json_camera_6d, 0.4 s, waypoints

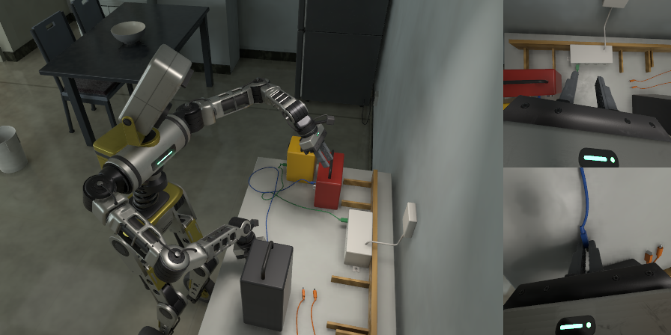R 29 352 1493, 34 74 59, 94 -20 -29, 8. L 261 -24 1423, 54 77 34, -44 61 -67, 32. Base. Camera 1274, -3 -75 -66
{"right": {"position": [0.029, 0.352, 1.493], "rotation": [0.092, -0.645, 0.759, 0.937, -0.202, -0.285], "gripper": 0.008}, "left": {"position": [0.261, -0.024, 1.423], "rotation": [0.717, -0.214, -0.664, -0.435, 0.606, -0.666], "gripper": 0.032}, "base": [0.000, 0.000, 0.000]}

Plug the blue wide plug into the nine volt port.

{"right": {"position": [0.030, 0.325, 1.479], "rotation": [0.049, -0.657, 0.752, 0.931, -0.244, -0.273], "gripper": 0.000}, "left": {"position": [0.248, -0.020, 1.422], "rotation": [0.724, -0.201, -0.659, -0.451, 0.584, -0.674], "gripper": 0.032}, "base": [0.000, 0.000, 0.000]}
